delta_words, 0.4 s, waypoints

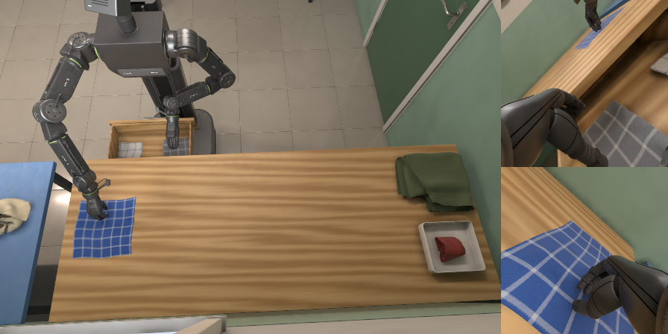R -658 1424 366, 7 100 0, 8 -1 -100, 16, tips 11 24 105, 18 53 106, 4 53 105, -10 53 102, -23 55 92. L -396 1455 746, -1 99 -14, 6 14 99, 75, tips 12 5 105, 18 -83 106, 4 -83 105, -11 -83 102, -23 -82 89. Base. Camera 2217, 0 92 38, 100 0 0

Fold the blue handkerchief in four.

R down 2 away 30 tipnear 4 cw 1 tipleft 3 open 16t501490499i500506500m500507500r500506500l500506500 L right 0 tipaway 0 close 1t500500500i500500500m500500500r500500500l500499500 B500500500
